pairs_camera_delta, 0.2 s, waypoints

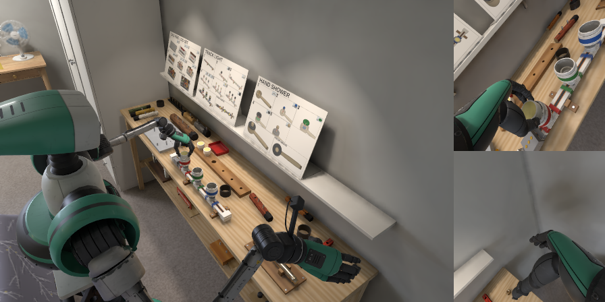R 266 250 770, 47 17 87, 79 35 -50, 96, tips 15 -12 123, 21 106 124, 4 106 125, -13 107 122, -28 104 102. L -226 16 1627, 0 82 58, -99 7 -11, 35, tips 16 -22 124, 23 -71 125, 5 -73 125, -10 -43 56, -22 -42 51. Base. Camera 1096, 1 -82 -58

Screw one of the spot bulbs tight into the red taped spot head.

R: position x=+0 y=-1 z=+1 thumb thumb_x=+0 thumb_y=+0 thumb_z=+0 index index_x=+0 index_y=+0 index_z=+0 middle middle_x=+0 middle_y=+0 middle_z=+0 ring ring_x=+0 ring_y=+0 ring_z=+0 little little_x=+0 little_y=+0 little_z=+0 | L: position x=+1 y=-3 z=+3 rotation rx=+0.3 ry=+5.8 rz=+4.0 grip=-15 thumb thumb_x=+0 thumb_y=-42 thumb_z=-18 index index_x=-2 index_y=+22 index_z=-7 middle middle_x=+0 middle_y=+21 middle_z=-9 ring ring_x=+0 ring_y=+0 ring_z=+0 little little_x=+1 little_y=+0 little_z=+0 | base forward=+0 left=+0 turn_left=+0.0
